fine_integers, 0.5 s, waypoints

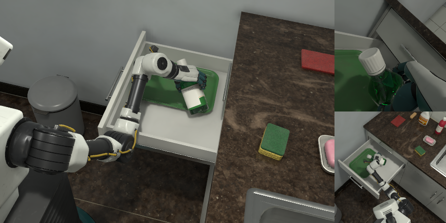R 637 -455 745, 11 -23 -97, 52 -82 26, 71, tips 16 5 124, 21 92 125, 4 90 125, -13 86 122, -28 87 109. Camera -295 -517 1710, 63 10 -77, 23 -97 7
63696,-45505,74537,27693,8006,656,7087,1567,538,12434,2127,9222,12526,367,9029,12527,-1265,8641,12185,-2795,8689,10894

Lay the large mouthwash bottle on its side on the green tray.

69352,-43294,71374,25102,14096,-4595,5621,1593,4738,11636,2072,6418,12316,396,7635,12329,-1258,8099,12142,-2795,8693,10892
